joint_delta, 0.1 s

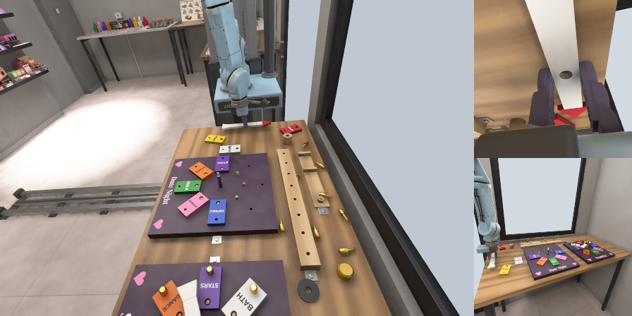R joints 8 37 11 142 43 1 49, 378 32 11, 1 13 -99, -100 3 0, 23. Torso joints 510. Base. Camera 1169 35 471, -78 -6 -62, 1 99 -10

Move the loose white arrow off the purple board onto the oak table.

R505506506499501493500495
